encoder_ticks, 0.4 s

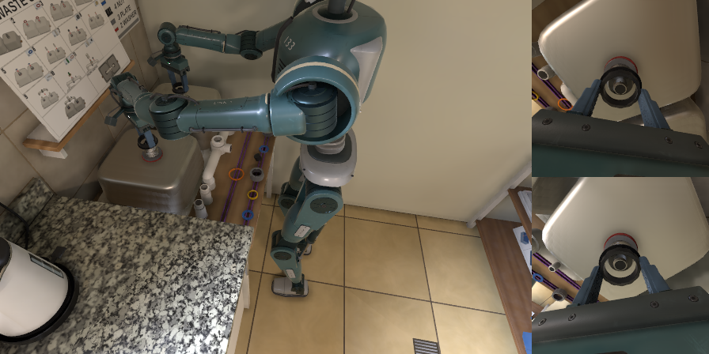R joints 52 22 -31 61 39 -102 -49, 577 -272 216, -2 1 -100, 89 -45 -2, 58. L joints 80 5 -96 48 88 -78 94, 580 50 217, -1 -1 -100, 78 -62 0, 59. Torso joints 494. Base. Camera 73 738 927, 9 -64 -77, -99 -16 2
2636,2296,1690,2737,2491,887,1492,58,2953,2110,952,2589,3051,1166,3119,59,494,0,0,2048

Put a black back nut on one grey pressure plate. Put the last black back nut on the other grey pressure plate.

2616,2286,1683,2704,2481,936,1481,45,2915,2088,950,2542,3035,1195,3098,45,494,0,0,2048
